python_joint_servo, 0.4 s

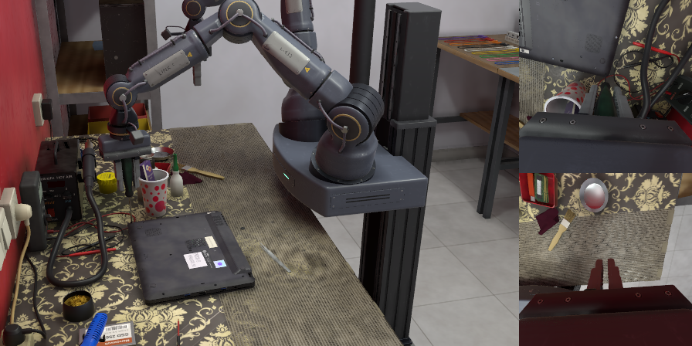R joints 0 3 -23 111 -20 59 -13, 341 -378 233, 0 0 -100, 0 -100 0, 8. L joints -39 66 -51 71 28 62 98, 576 90 125, 0 1 -100, 98 22 0, 26. Torso joints 498. Base. Camera 588 1452 747, -22 -89 -41, -97 23 1
right.servo_j([-0.004, 0.052, -0.397, 1.945, -0.349, 1.038, -0.233])
right.gripper.move(0.008)
left.servo_j([-0.680, 1.149, -0.885, 1.238, 0.496, 1.085, 1.713])
left.gripper.move(0.026)
torso.move(0.498)
base.move(0.000, 0.000, 0.000)

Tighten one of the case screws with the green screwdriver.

right.servo_j([-0.005, 0.051, -0.396, 1.943, -0.350, 1.042, -0.233])
right.gripper.move(0.009)
left.servo_j([-0.597, 1.080, -0.696, 1.236, 0.295, 1.041, 0.921])
left.gripper.move(0.000)
torso.move(0.497)
